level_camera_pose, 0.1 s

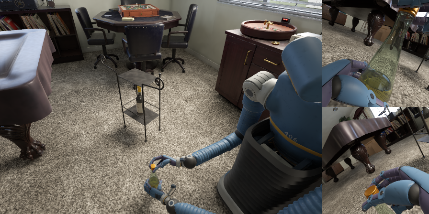R -40 986 658, -80 21 -56, -58 -6 81, 23, tips 16 30 146, 26 70 143, 5 68 145, -9 36 58. L -31 1161 680, -6 41 91, 99 11 2, 75, tips 14 0 146, 24 -90 142, 6 -91 143, -10 -95 138. Camera 1270, 0 60 80, 100 0 0
R490746415420521444442494581023t500500500i500500500m500500500r500500500 L492790420494541591599511502075t500500500i500500500m500500500r500500500

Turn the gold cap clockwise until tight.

R490746414411521459456493590009t504537492i495471489m500476487r500499500 L492790419493541591599511503061t499464501i498530495m500518497r500508500
